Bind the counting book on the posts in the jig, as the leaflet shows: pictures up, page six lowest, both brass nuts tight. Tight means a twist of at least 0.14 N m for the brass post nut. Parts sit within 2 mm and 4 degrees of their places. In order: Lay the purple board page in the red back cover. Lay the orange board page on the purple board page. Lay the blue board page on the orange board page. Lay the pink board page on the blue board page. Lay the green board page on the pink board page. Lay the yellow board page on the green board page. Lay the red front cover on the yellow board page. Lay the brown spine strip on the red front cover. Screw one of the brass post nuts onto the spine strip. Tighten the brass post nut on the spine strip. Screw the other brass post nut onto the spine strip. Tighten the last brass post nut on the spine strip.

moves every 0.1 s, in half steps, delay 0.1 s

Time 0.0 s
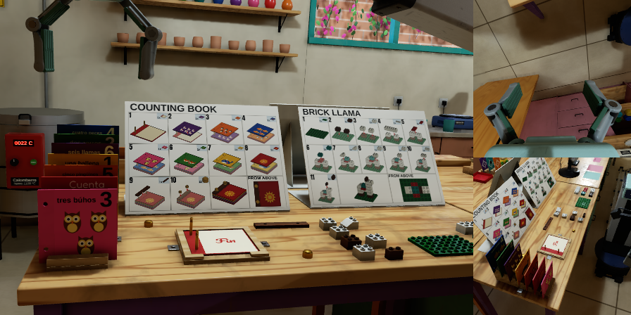C510 R462499375497600503600503500096e487450376

hold
R500500500499528502500
R500500500499574502500
R500500500498614503500
R500500500496634502500
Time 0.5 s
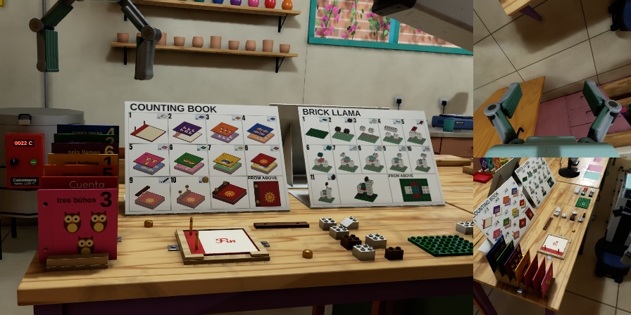C510 R462499375497600503597503476096e487450376

R500500500495638504500
R500500500495640504500
R500500500498640503500
R500500500496640502500
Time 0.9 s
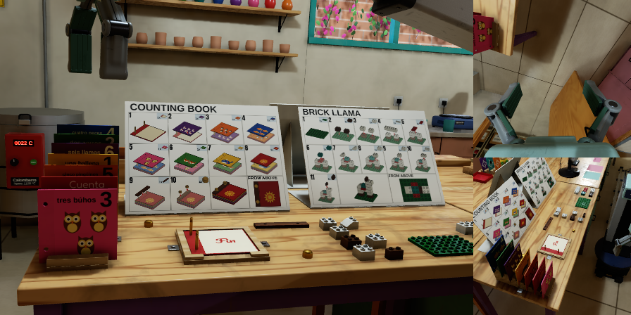C510 R462499375497600502549503413096e487450376

R500500500496640502500
R500500500495640504500
R500500500498638503500
R500500500498638503500
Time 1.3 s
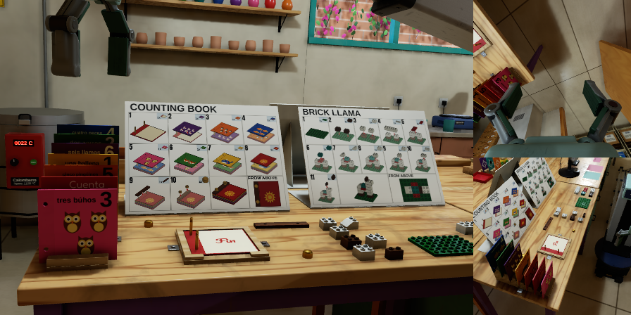C510 R462499375498600502468501405096e487450376

R500500500498640503500
R500500500497640505500
R500500500497640505500
R500500500495640504500
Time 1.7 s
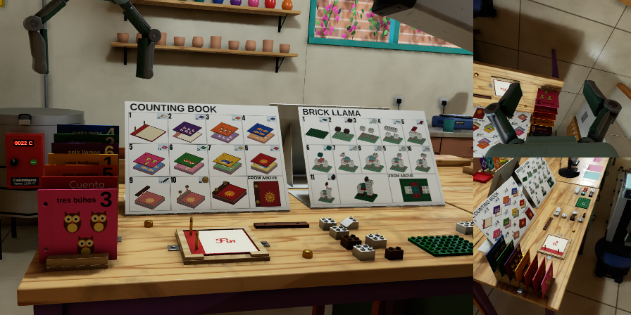C510 R462499375497600503408499460096e487450376

R500500500495640504500
R500500500495638504460
R514500504493612507460
R535500509487574513460
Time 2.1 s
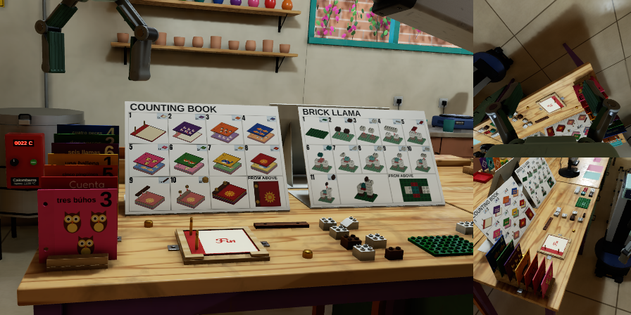C510 R462499375497600502409497540088e487450376

R560500514483540522460
R580498517478524529471
R590500519476520532500
R592500525475520534500
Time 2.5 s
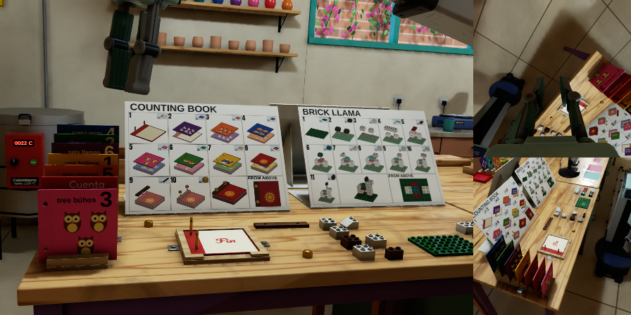C510 R472499377484599494424492564026e502451381

R573510546475520534500
R543524572476518532500
R511538599478518529500
R489546615481516526500
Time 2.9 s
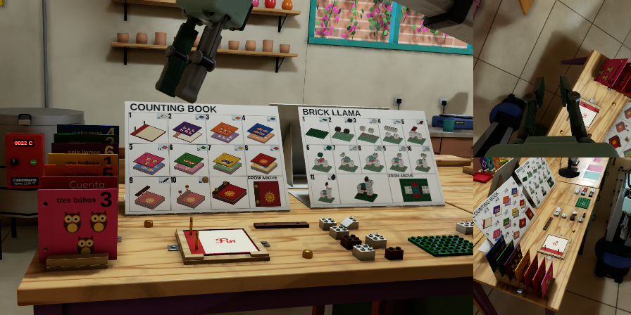C510 R484502385464592483434487574026e526456393

R477548622483516525500
R473550624485514523500
R472550625483514525500
R473548624483514525500
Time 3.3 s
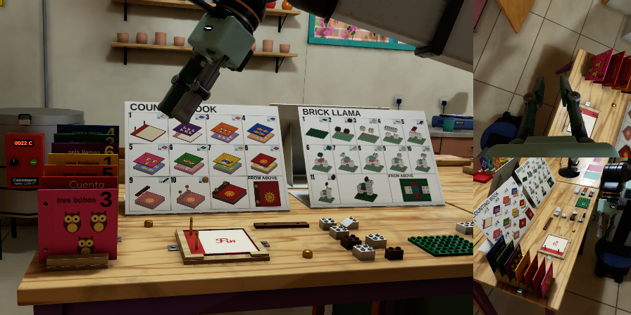C510 R480510406449583478443487581026e533468413

R473548624483516525500
R473548624485516523500
R472550625485516523500
R474548627485514523500
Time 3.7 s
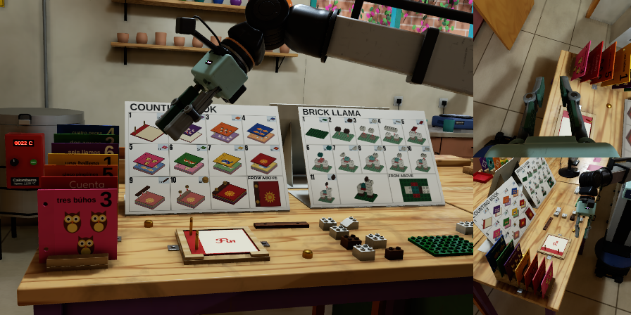C510 R476518428436572475452488587026e536480433

R474550627485514523500
R475550625482514524500
R473550624482516524500
R473548624483516525500
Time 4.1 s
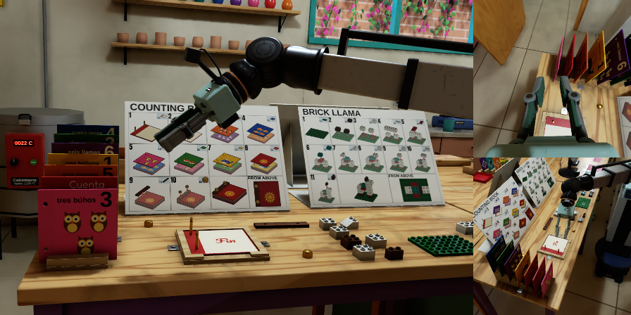C510 R471527449424560474461491592026e537493452

R473548624485516523500
R475548625485516523500
R470550624483516522500
R465552621485514523500
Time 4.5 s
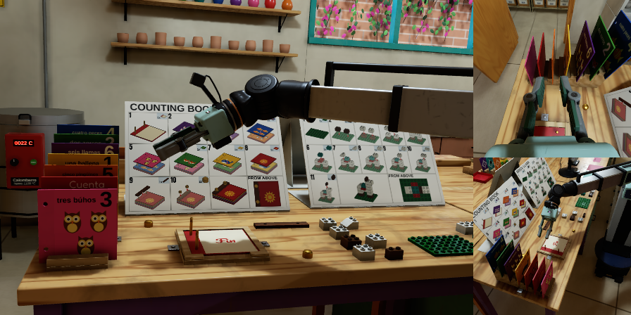C510 R466535471414546476471495596026e537507470

R454548594488512518500
R445542557491508513500
R451528523
hold
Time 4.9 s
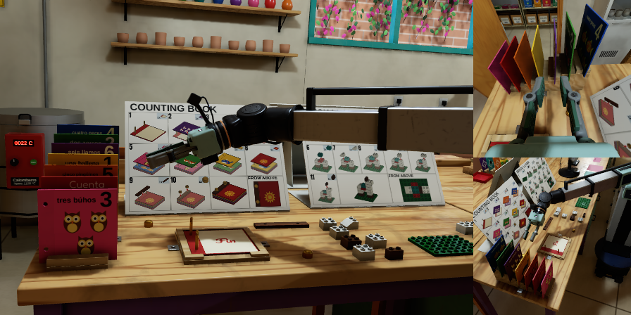C510 R459543486409535479477500597026e533521485

hold
R500500500
hold
hold
R483500496
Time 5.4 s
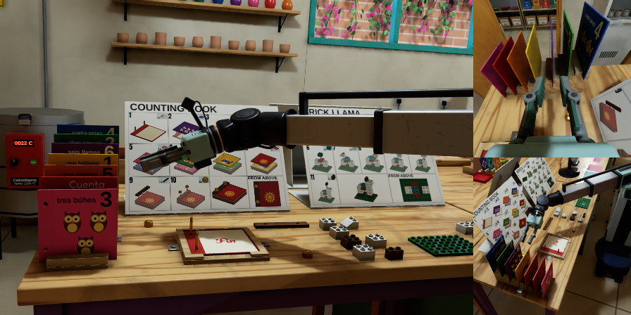C510 R456545486408534479478500597026e530523485

R462504489
R439508483
R431514481
R433516482
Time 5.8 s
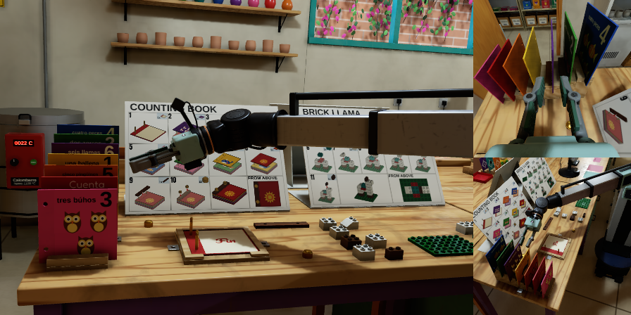C510 R449545485408534479478500597026e525524484

R442518486
R459516490
R477510495
R492504497
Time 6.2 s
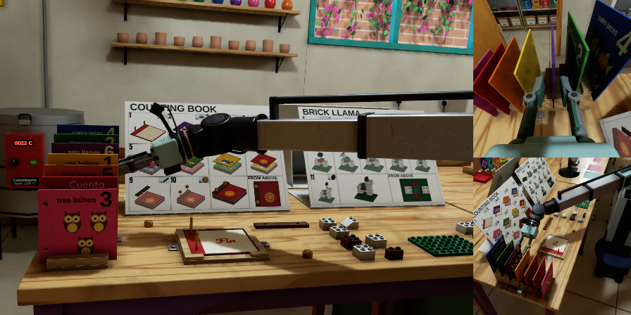C510 R440548482408534479478500597026e515526483

R500500500500500500474
hold
R500500500
hold
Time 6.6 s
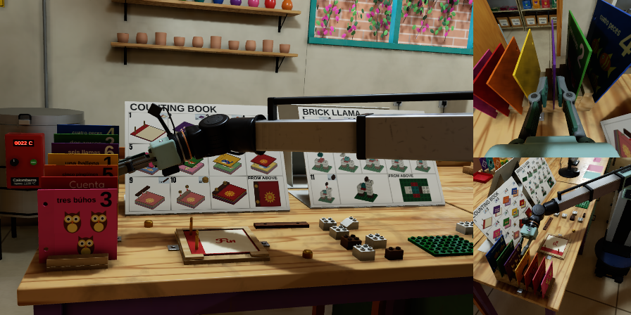C510 R440548482408534479478500597004e514527482

hold
hold
R526486505
R554474512
R594470521
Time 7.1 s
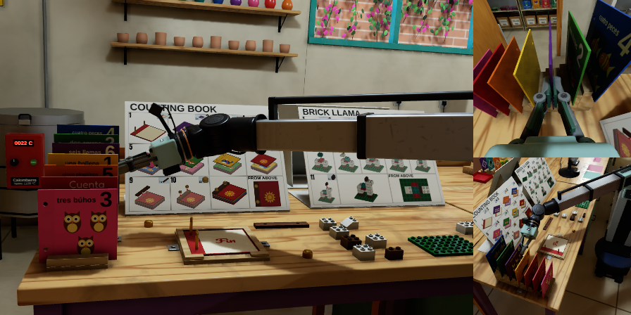C510 R441547482408534479478500597002e514526482

R618480528
R632490532
R635494532
R631498527492500497500
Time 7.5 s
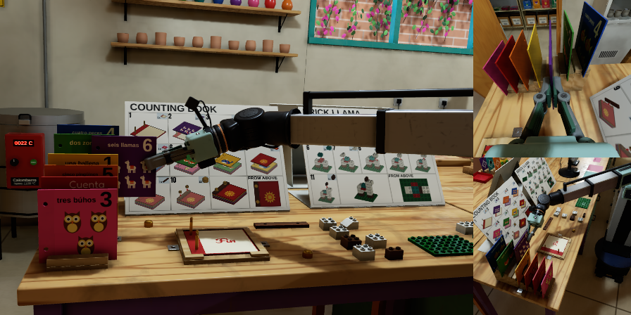C510 R461544487408534479478500597002e532523485

R618502518482500495500
R589510506469500492500
R561514495460502488500
R539518485457502486500
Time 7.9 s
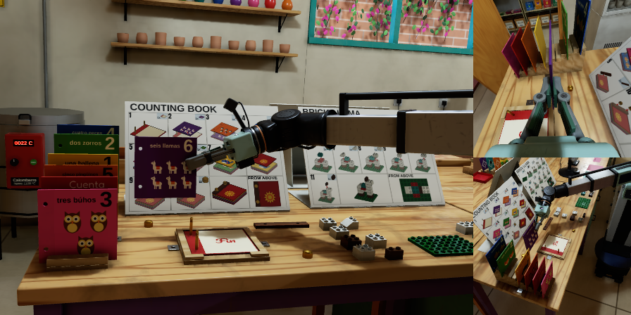C510 R481545490409534475478512597002e551523489

R533520483452502485500
R533520483452502485500
R533520483452502485500
R533518483454504486500
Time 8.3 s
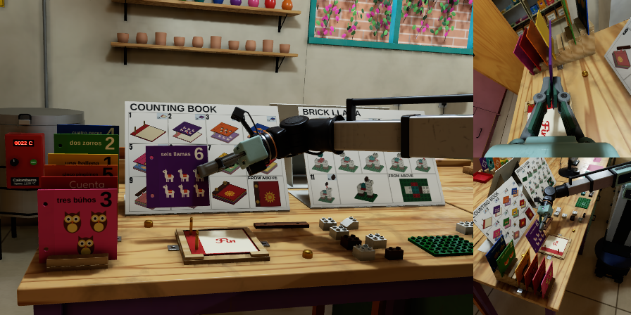C510 R487548487412534467482540590002e556526490

R533518483454504486500
R533518483454502486500
R533518483452502485500
R534518482452502485500
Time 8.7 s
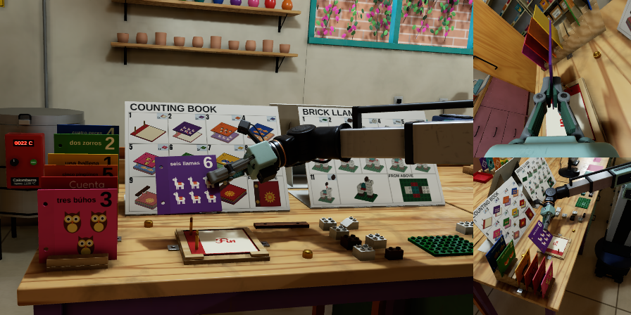C510 R492551484414531460488565575002e560530491

R534518482452502485500
R533518483454502486500
R533518483454502486500
R533518483454502486500
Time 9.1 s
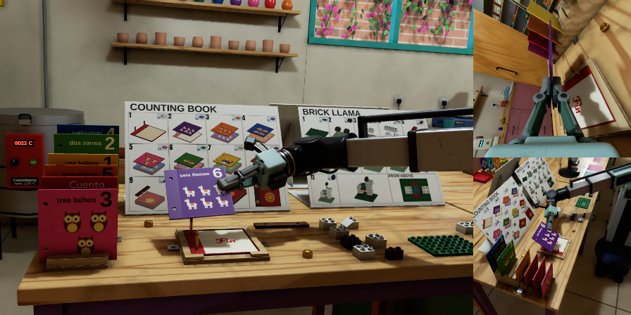C510 R498554481416526453495584554002e564535492

R534518484455502485500
R533518483453502483500
R533518483452502485500
R533520483454502486500
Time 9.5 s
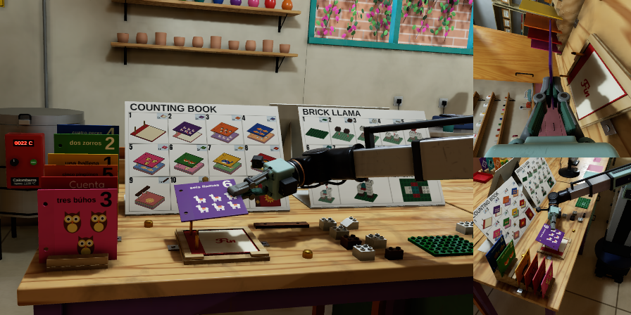C510 R504557478417519448504596529002e569540492

R530524487457504488500
R524534489468502491500
R514544493480502494500
R507536497491500496500
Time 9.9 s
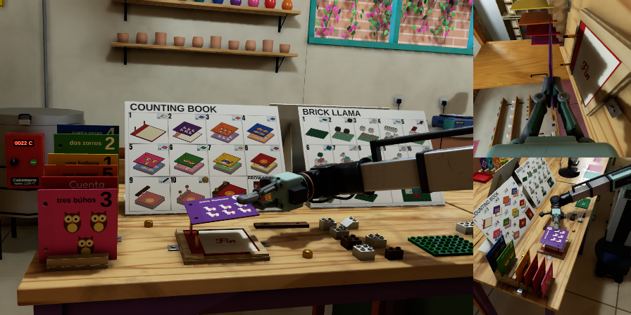C510 R509562476417512446511599505002e573548491

hold
R500506500
hold
hold
R498506499
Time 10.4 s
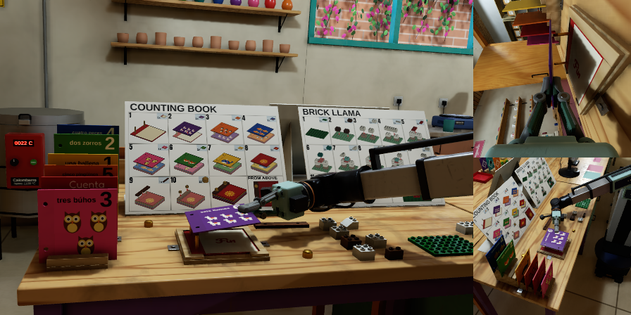C510 R509566476417512445512599503002e574552491

R498514499
R498522499501500496500
R497526501502500489500
R497528501504500483500
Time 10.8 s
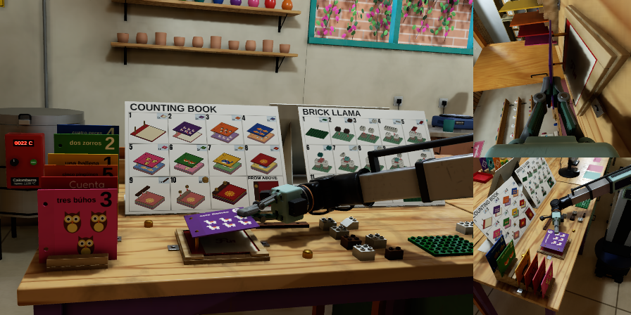C510 R509568475417513445513599503002e574553490

R496526499504500483500
R497518501503500488500
hold
hold
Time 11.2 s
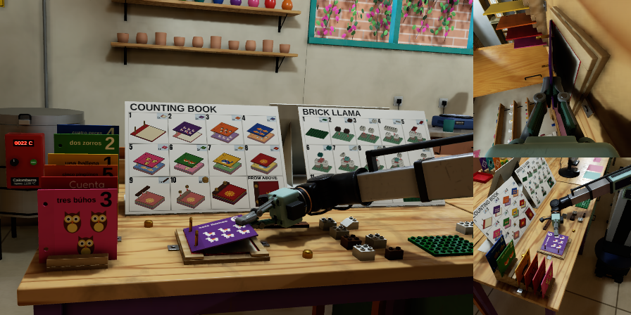C510 R508572475419521445522598505002e572553490

hold
R500500500500500500510
R500500500500500500507
hold
hold
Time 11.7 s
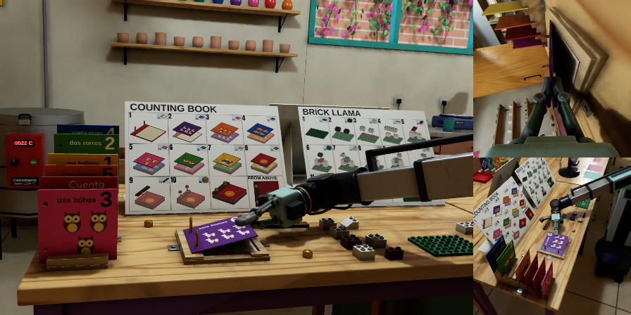C510 R508572475419521446522597505008e572553490

hold
hold
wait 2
R519500503
R538500508
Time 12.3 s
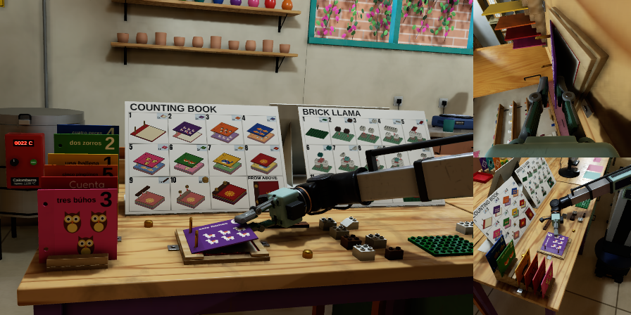C510 R508572475419521446522597505013e572553490

R552486513
R546468511502500501513
R518446505511498505500
R489434498523498508500
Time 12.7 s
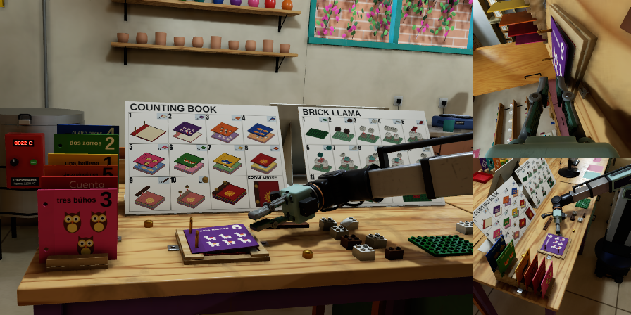C510 R516569477419521446522597505014e579551491

R462444492534496513500
R447462489542496516500
R440480489544494517500
R438484488547494517500
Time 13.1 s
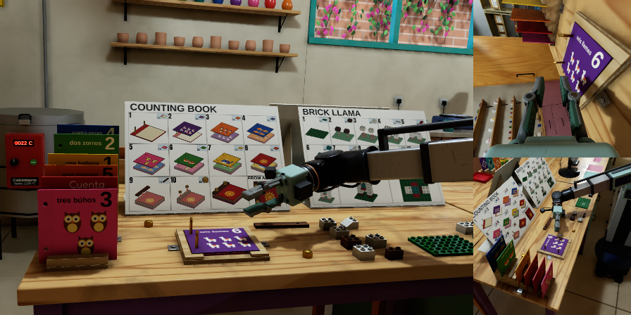C510 R510560476418526449514596526026e576541489

R441486487545494515500
R441486487547496517500
R440486489544496517500
R438486488546494518500
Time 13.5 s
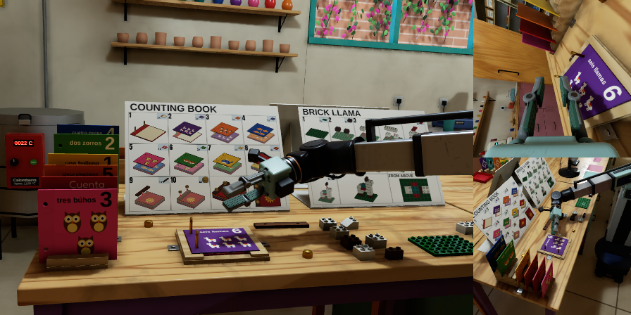C510 R499558474417532454504586551026e567536486

R438486488544494517500
R440486486546494518500
R441486487545496515500
R441486487545496515500
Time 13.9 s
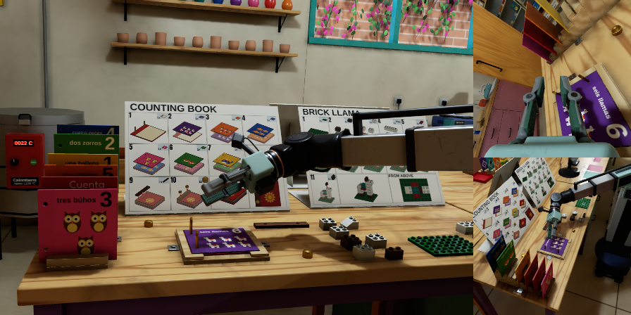C510 R489556472415535460494569572026e558532481

R440484489545496515500
R440484489546494518500
R440484489546494518500
R441486487546494518500
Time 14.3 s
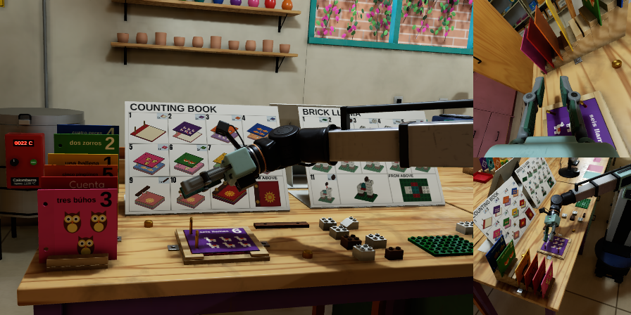C510 R478553470413537467486546588026e550529476

R440486486544496517500
R438486488544496517500
R432488486544496517500
R425492486542496516500
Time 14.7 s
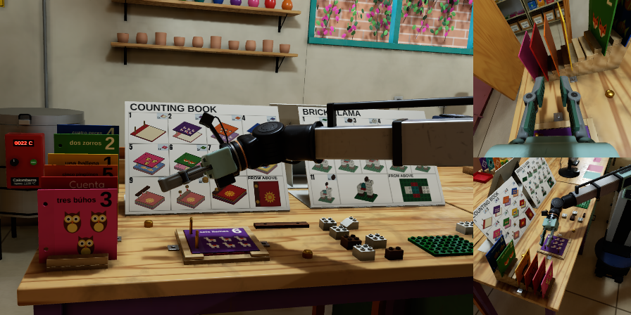C510 R468551468410536474480519596026e542528471

R423504482531496511500
R427512483517498507500
R450514488
R476508493502500501500
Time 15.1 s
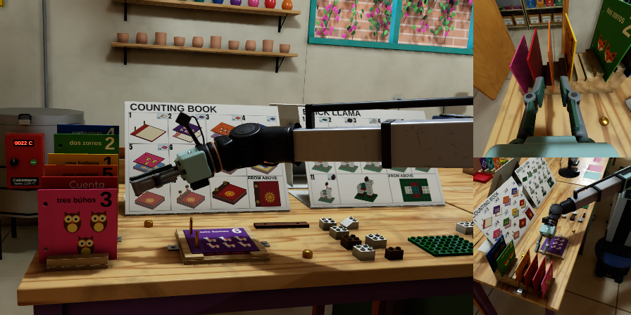C510 R455551465409534478477501597026e531528467

R494502498
hold
hold
R482508495
R465514491
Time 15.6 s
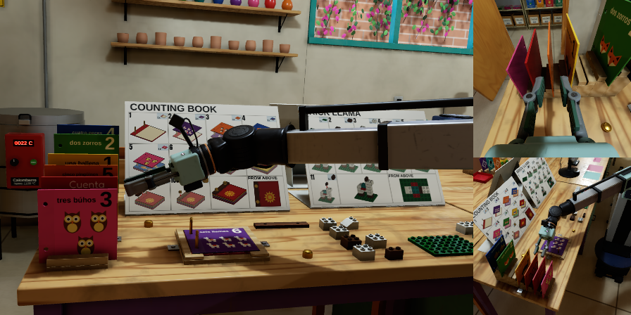C510 R453552465409534478477500597026e528529466

R450520488
R450518488
R466512494
hold
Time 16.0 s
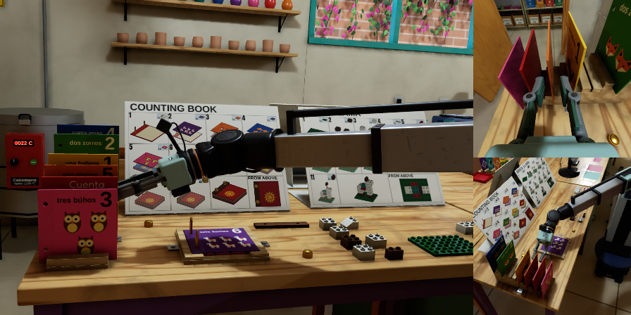C510 R446554463409534478477500597026e521532465

hold
R501500498500500500474
hold
hold
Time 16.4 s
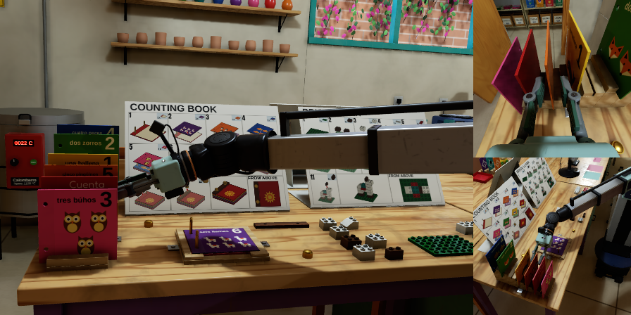C510 R444555463409534478477500597026e519533465

hold
hold
hold
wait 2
R517480504
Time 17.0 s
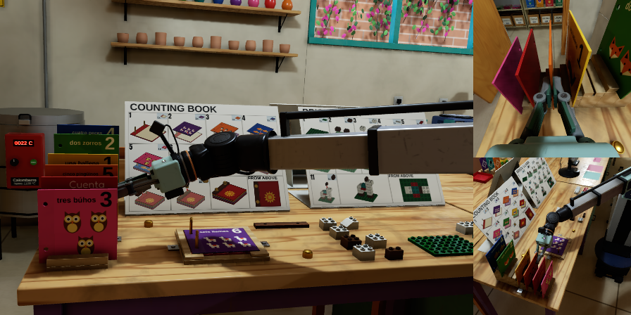C510 R444555463409534478477500597002e519533465

R537464510
R574460518
R603470525
R622480530
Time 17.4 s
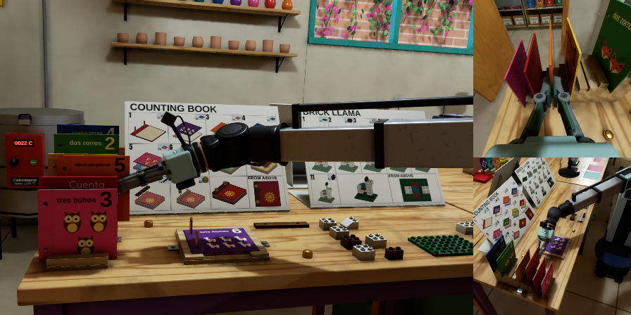C510 R452550464409534478477500597002e524529466

R629482530
R629484530498500499500
R624488530494500498500
R600496523482500495500
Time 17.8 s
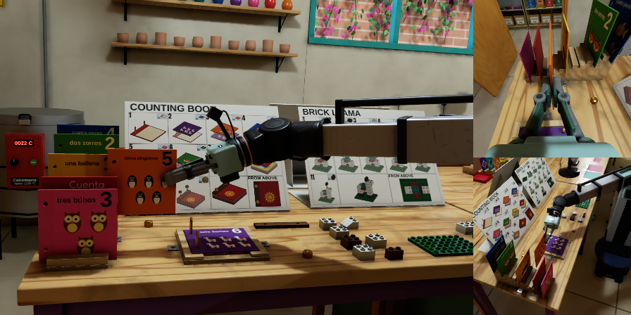C510 R474547470409534478477501597002e545526469

R571506516468502491500
R544512510460502488500
R530514505457502486500
R528514504457502486500
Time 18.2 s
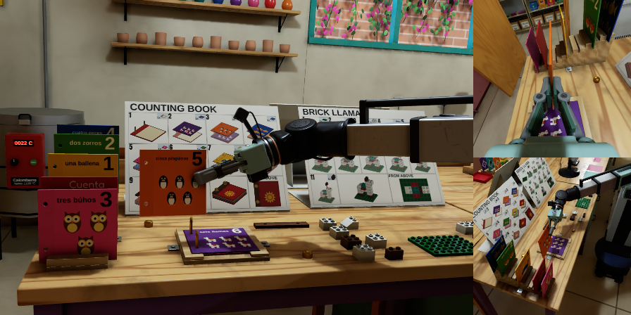C510 R486548472410534473479519596002e558525473

R527516503455504485500
R527516503454504486500
R527516503456502487500
R526514505456502487500
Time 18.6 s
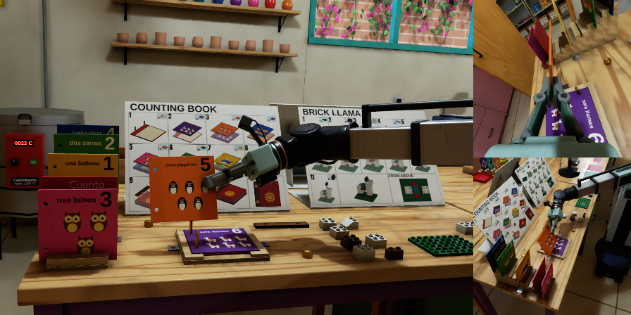C510 R491551473412534465483546587002e561528478

R527514503457502486500
R527514503457502486500
R527514503457502486500
R526514505454502486500
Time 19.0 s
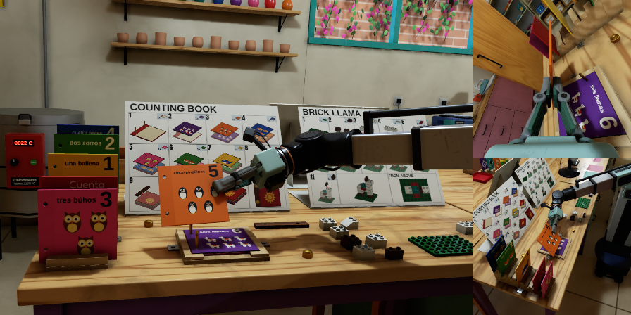C510 R496553473414530458489568572002e564531482

R527514503454502486500
R527514503456502487500
R526514505457504486500
R526514505457502486500
